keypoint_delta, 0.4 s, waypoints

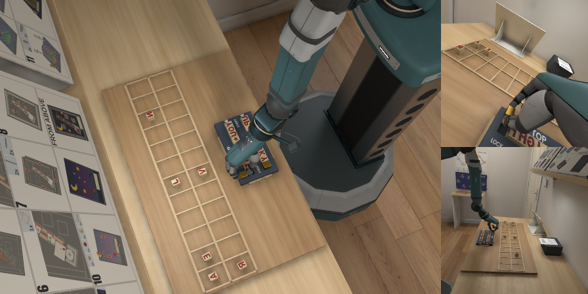R 85 1150 415, 10 97 -22, -92 1 -38, 8, tips 15 30 124, 16 63 126, 6 44 74. Base. Camera 1206, 2 92 39, 100 -2 0

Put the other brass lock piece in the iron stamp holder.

R501498500493501498507501504t500503500i500497499m500500497 B500500500
